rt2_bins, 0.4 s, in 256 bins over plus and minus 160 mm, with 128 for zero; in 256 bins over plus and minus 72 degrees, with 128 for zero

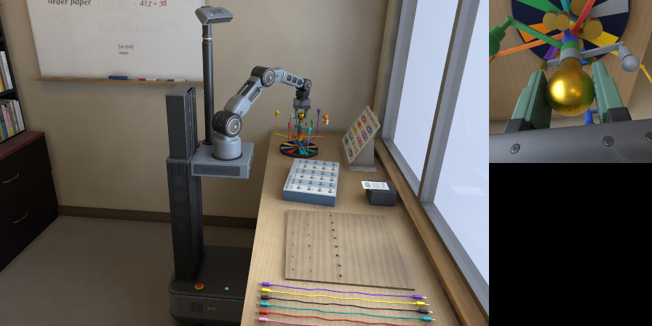R 435 429 223, 0 0 -100, -99 -11 0, 43. Base. Camera 351 -1819 896, -10 91 -40, 99 11 1

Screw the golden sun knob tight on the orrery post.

0 128 128 129 128 128 74 160 128 128 128
